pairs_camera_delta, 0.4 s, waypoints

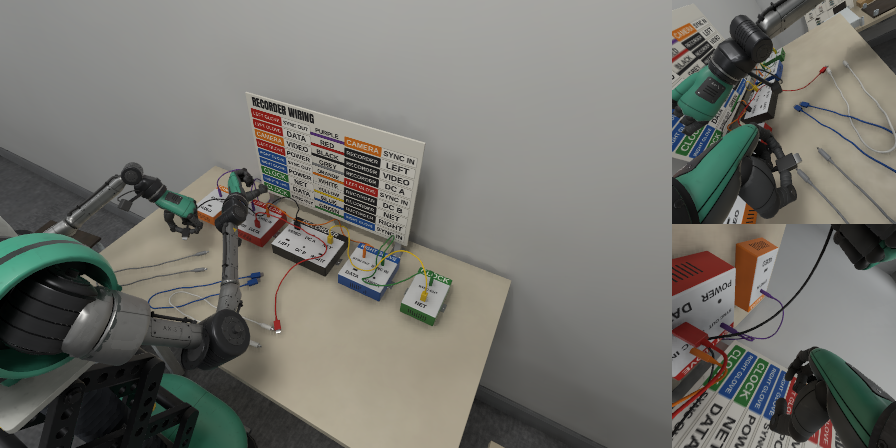R -231 -127 1164, 61 -43 67, -78 -44 44, 15, tips 17 26 106, 17 69 108, 6 44 74, -10 40 66, -21 39 59. L -432 27 1132, 1 75 66, -100 -4 6, 7, tips 17 -31 106, 18 -61 108, 7 -45 64, -10 -42 58, -22 -41 52. Base. Camera 917, -1 -71 -70

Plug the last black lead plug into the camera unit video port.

R: position x=+0 y=+0 z=+0 grip=+1 thumb thumb_x=+0 thumb_y=-1 thumb_z=+1 index index_x=+0 index_y=+0 index_z=+0 middle middle_x=+0 middle_y=+0 middle_z=+0 ring ring_x=+0 ring_y=+0 ring_z=+0 little little_x=+0 little_y=+0 little_z=+0 | L: position x=+3 y=-76 z=+29 rotation rx=+25.2 ry=+8.4 rz=+3.8 grip=-7 thumb thumb_x=+0 thumb_y=-4 thumb_z=-2 index index_x=+1 index_y=+7 index_z=-3 middle middle_x=+0 middle_y=-1 middle_z=-1 ring ring_x=+0 ring_y=-1 ring_z=-2 little little_x=+0 little_y=+0 little_z=+0
